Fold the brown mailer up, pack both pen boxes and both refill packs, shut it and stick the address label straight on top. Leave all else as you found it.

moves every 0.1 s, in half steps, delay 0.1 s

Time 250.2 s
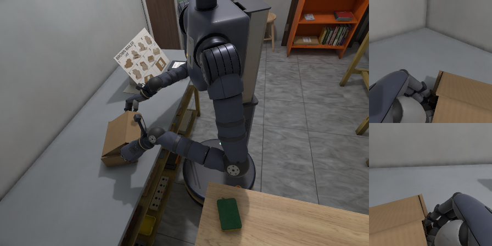C547 R407683431470574440410499544009t519534626i521566628m504550624r487555621l473551609e494664510 L414683377456574550576501565007t519464626i520434629m504449624r488448620l472450609e527657336

R502502492t500497500i500502500m500503500r500503500l500503500 Lt500502500i500497500m500497500r500497500l500497500
Rt500496499i500503499m500505500r500505500l500504500 Lt500504499i500497499m500495500r500496500l500496500
Rt500493500i500504499m500508501r500507500l500508500 Lt499507499i500496499m500493501r500495500l500491500
Rt498486499i500511498m500514501r500513501l500517500 Lt498515498i501492497m500485501r500487501l501486500
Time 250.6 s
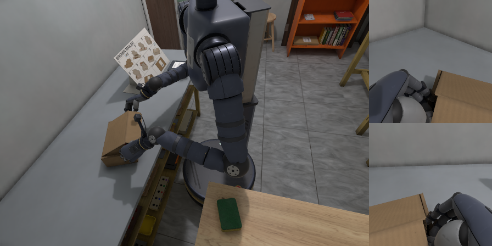C547 R407683431471574440410500543013t518533625i520569628m504553624r487557620l473553609e494664511 L414683378457574551577501564011t518465626i520431628m504446623r488445620l472447609e527656336

Rt497477498i500515496m500518501r500518501l499521501 Lt497524497i501487496m500480501r500484501l500479501
Rt497468496i501522495m500527500r500522501l498525501 Lt497523497i502488496m500484501
Rt499467496i501521496m500521501r500522500l500523499 Lt498517497r500489500l500488500
Rt501475495i500508500m500516500r500514500l501515498 Lt499509499i500502501l500494499
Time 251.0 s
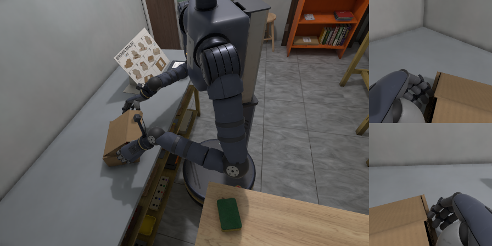C547 R407683431472574439409500542064t514505623i521589624m504580625r487581622l471581611e494664511 L414683378457574552577500563052t514489623i521418624m504425625r487428621l472425610e527656335

Rt502487497i500499502l501507498 Lt501502500i500505502m500499500
Rt504496499i500495503 Lt502498501m500499500
Lt502496501i500503501
Rt502510503i500498500 Lt501495501
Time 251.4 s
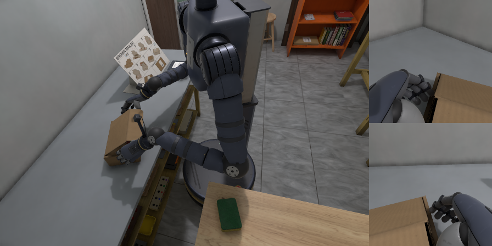C547 R407683430472574439409500542089t515488620i521592625m504590625r487591622l472592608e494664511 L414683378458574552578500563054t514491623i521421625m504423625r487423621l472421609e527656335

Rt499514504i500499500 Lt500494502
Rt499513503 Lt500495501i500503499
Rt499507502
Lt500498500
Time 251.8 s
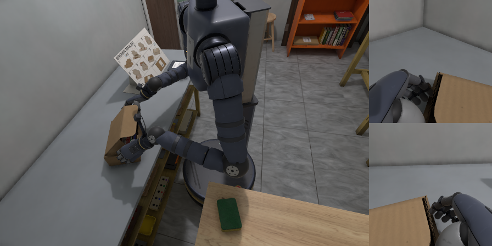C547 R407683430472574439409500542074t516501624i521591625m504590625r487591622l472592608e494664511 L414683378457574552577500563047t515485624i521422625m504423625r487423621l472421609e527656336

hold
R502498504 L504498498i500502500
R508490514 L510492490
R515482530 L520484478
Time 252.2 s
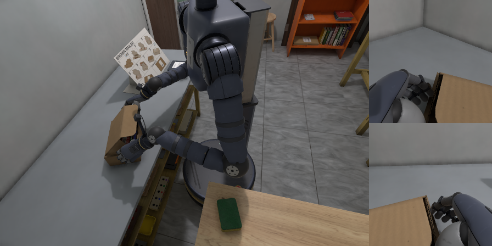C547 R408683431472574439409500542073t515503625i521591626m504590625r487591622l472592608e494663512 L414683378458574552577500563045t515484624i521423625m504423625r487423621l472421609e528656335

R521474548 L531476463i500499500
R519468566500496500500e511470574 L533468449
R500462580502490502500e488452600 L527458433498502500500
R483466578506478502500 L511444434490508498500
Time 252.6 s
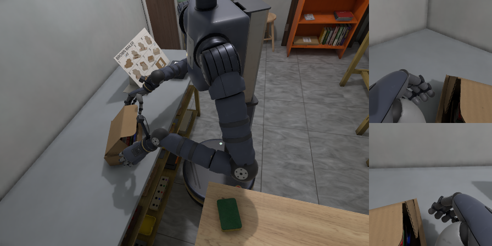C547 R411678440472575439409500541073t515503625i521591626m504590625r487591622l472592608e497660521 L420678371457574552577500563045t515484624i521423625m504423625r487423621l472421609e533650328

R467484553510460504500 L491428458476520498500
R459500531514446506500 L476420484462530495500
R458508521516442506500 L472422501456534493500
R458508519514440506500 L472424509456536493500
